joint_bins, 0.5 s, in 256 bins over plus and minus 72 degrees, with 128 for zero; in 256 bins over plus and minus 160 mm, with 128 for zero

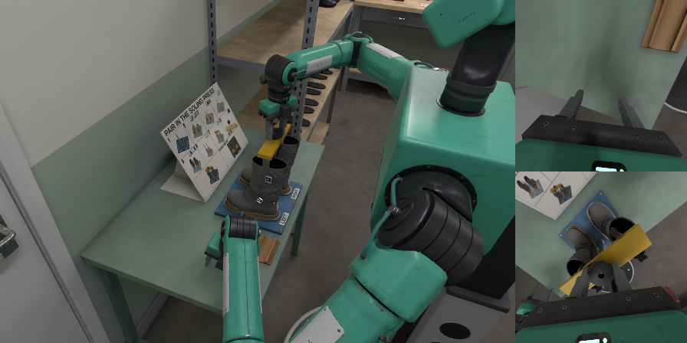R joints 82 57 -81 125 -93 94 98, 465 -242 300, 0 0 -100, -50 -87 0, 42. L joints 30 37 -60 119 -149 87 156, 477 135 76, 30 -8 -95, -95 -5 -30, 67. Torso joints 704. Base. Camera 198 667 906, 26 -73 -63, -93 -36 4

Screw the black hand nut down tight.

127 128 129 128 128 128 147 74 128 128 128 128 128 128 128 155 128 128 128 128
